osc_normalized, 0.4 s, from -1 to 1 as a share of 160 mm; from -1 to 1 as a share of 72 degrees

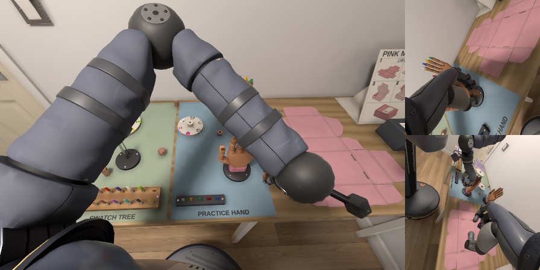R 440 -410 277, 0 0 -100, 8 100 0, 14, tips 17 26 106, 17 67 108, 6 43 74, -10 40 66, -21 39 60. L 379 -76 131, 2 16 -99, -99 16 0, 14, tips 15 -32 124, 24 -61 125, 6 -61 125, -10 -42 59, -22 -40 54. Base. Head 19 50. Camera 122 24 551, 61 21 -77, 32 -95 0

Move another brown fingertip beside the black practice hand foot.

[0.000, 0.000, 0.000, 0.000, 0.000, 0.000, 0.71, 0.000, 0.000, 0.000, 0.000, 0.000, 0.000, 0.000, 0.000, 0.000, 0.000, 0.000, 0.000, 0.000, 0.000, 0.000, -0.004, -0.001, -0.528, -0.003, 0.000, -0.001, 1.00, 0.000, 0.000, 0.000, 0.000, 0.000, 0.000, 0.000, 0.000, 0.000, 0.000, 0.000, 0.000, 0.000, 0.000, 0.000, 0.000, 0.000, 0.000, 0.000, 0.000]
